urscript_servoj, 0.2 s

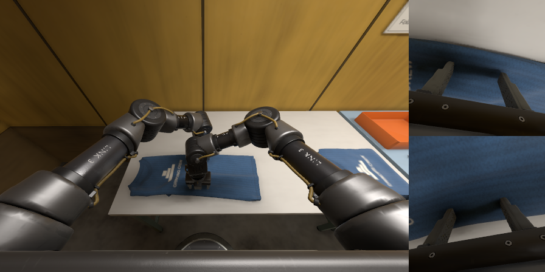R joints 78 -8 -115 90 -67 -12 10, 398 26 829, 0 0 -100, -3 -100 0, 77. L joints 83 -9 -125 56 -57 12 -21, 567 17 831, 0 0 -100, -4 -100 0, 77. Torso joints 813. Base. Head 0 48. Camera 129 -1 1507, 67 0 -74, 0 -100 0
servoj([1.3689, -0.1314, -2.0113, 1.5786, -1.1617, -0.2031, 0.1766]) # right
rq_move(76) # right
servoj([1.4443, -0.1543, -2.1901, 0.9810, -0.9927, 0.2095, -0.3734]) # left
rq_move(77) # left
set_torso([0.813])
set_base([0.000, 0.000, 0.0000])
set_head([-0.0010, 0.8388])

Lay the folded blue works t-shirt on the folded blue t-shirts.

servoj([1.3530, -0.1305, -2.0244, 1.5622, -1.1450, -0.2151, 0.1584]) # right
servoj([1.4075, -0.1549, -2.1626, 0.9427, -1.0091, 0.1797, -0.4096]) # left
set_base([0.000, 0.000, 0.0002])
